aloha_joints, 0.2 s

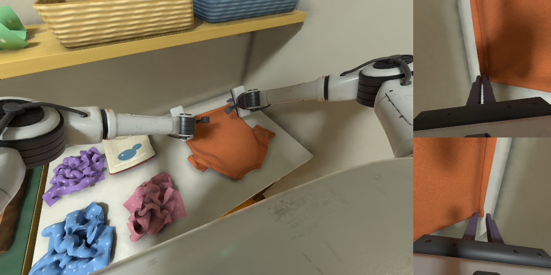R joints 88 50 -120 87 -152 37 -11, 670 -354 829, 75 -10 -66, 66 10 74, 22. L joints 88 -7 -123 72 -137 61 22, 626 -60 829, 75 1 -67, -66 -10 -74, 6. Torso joints 348. Base. Head -20 52. Camera 140 -25 1310, 58 -21 -79, -34 -94 0
[1.544, -0.129, -2.142, 1.248, -2.384, 1.062, 0.392, 0.05, 1.538, 0.876, -2.098, 1.523, -2.655, 0.641, -0.184, 0.17, 0.348, 0.000, 0.000, 0.000, -0.347, 0.909]

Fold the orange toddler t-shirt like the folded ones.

[1.554, -0.131, -2.148, 1.233, -2.366, 1.045, 0.380, 0.30, 1.550, 0.862, -2.101, 1.505, -2.628, 0.635, -0.202, 0.29, 0.350, 0.000, 0.000, 0.000, -0.348, 0.908]
